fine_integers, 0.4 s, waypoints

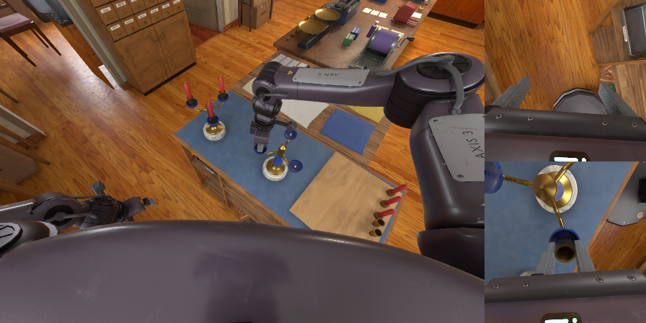R 510 -36 976, -1 0 -100, -99 14 0, 29. L 233 394 922, 25 18 -95, 57 -82 0, 110. Base. Camera 120 8 1541, 48 4 -88, 8 -100 0
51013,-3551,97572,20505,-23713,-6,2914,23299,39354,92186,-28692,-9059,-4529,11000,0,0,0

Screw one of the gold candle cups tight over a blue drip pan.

51035,-3552,97599,19778,-24342,-38,51,23302,39341,92204,-28772,-8932,-4458,11000,0,-5,5
